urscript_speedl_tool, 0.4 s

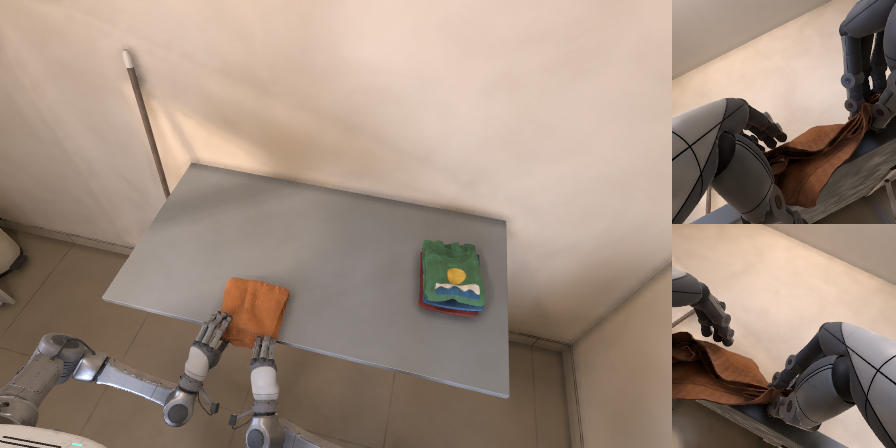R -188 1093 440, -3 28 96, 1 -96 28, 3, tips 17 39 135, 27 56 136, 3 59 138, -11 53 132. L -294 1105 480, 45 19 87, -7 98 -18, 90, tips 10 1 134, 24 -105 136, 7 -106 136, -12 -104 131. Base. Camera 1104, 1 79 62, 100 -1 0

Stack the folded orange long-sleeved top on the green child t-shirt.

speedl(in_tool([0.000, 0.000, 0.000, 0.00, 0.00, 0.00]), a=5) # right
rq_move(255) # right
set_thumb([0.000, 0.000, 0.000]) # right
set_index([0.000, 0.000, 0.000]) # right
set_middle([0.000, 0.000, 0.000]) # right
set_ring([0.000, 0.000, 0.000]) # right
speedl(in_tool([0.003, -0.013, -0.008, -0.03, 0.00, 0.00]), a=5) # left
rq_move(59) # left
set_thumb([0.003, -0.010, 0.000]) # left
set_index([0.000, 0.014, 0.000]) # left
set_middle([0.000, 0.016, 0.000]) # left
set_ring([0.000, 0.015, 0.000]) # left
set_base([0.000, 0.000, 0.000])
